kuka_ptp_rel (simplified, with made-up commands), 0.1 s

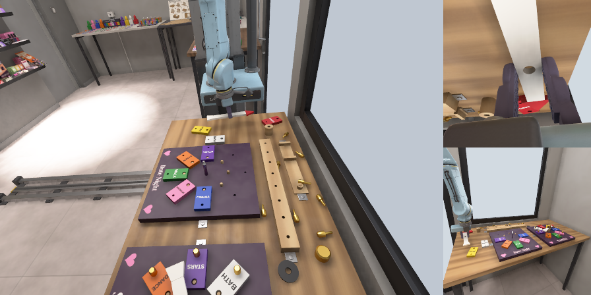R joints -1 34 0 137 33 14 48, 406 34 35, 0 12 -99, -100 -8 -1, 23. Torso joints 510. Base. Camera 1169 35 471, -78 -6 -62, 1 99 -10

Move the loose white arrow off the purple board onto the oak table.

PTP_REL {A1 2.25, A2 1.34, A3 2.64, A4 0.83, A5 2.02, A6 -2.90, A7 0.25}
GRIP(18.6)
